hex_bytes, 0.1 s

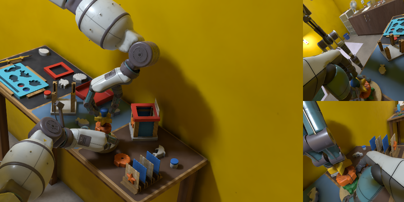R -58 1136 1354, 26 60 76, 94 1 -34, 49, tips 25 10 154, 23 105 155, 9 55 84. L -60 1014 1359, 0 100 -1, 98 0 20, 31, tips 21 -32 153, 33 -83 154, 9 -84 154. Base. Camera 1166, 6 58 81, 100 -10 0

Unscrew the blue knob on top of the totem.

800800800800800800B5F8008008008008008008008008007FA8038087F7806813BC7800800800800800800800800800800800800
